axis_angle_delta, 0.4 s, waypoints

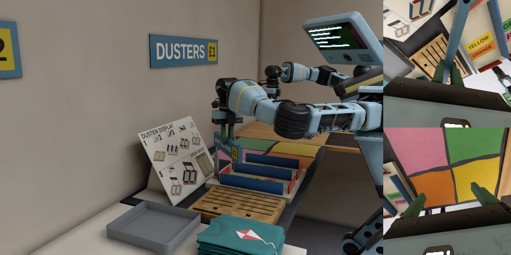R 545 -291 253, 0 1 -100, 0 -100 -1, 110. L 542 369 227, 0 0 -100, -73 -69 0, 15. Base. Camera 79 1514 551, 46 -86 -21, -88 -47 -1

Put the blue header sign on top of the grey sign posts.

right position: 0.0 0.0 0.0
left position: 6.0 -14.1 1.1; rotation: 0.00 -0.02 -1.00 27.9; gripper: 0.0
base: 0.0 0.0 0.0
